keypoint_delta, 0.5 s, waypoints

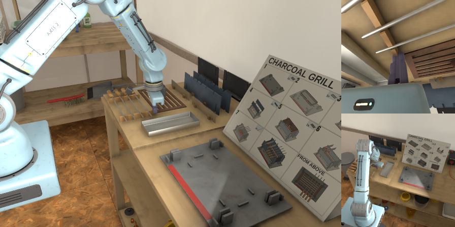R -57 481 929, 2 100 0, -25 0 97, 0. Base. Camera 510, 0 47 88, 100 -1 0

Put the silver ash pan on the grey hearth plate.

R418500498495500493498501502 B500500500
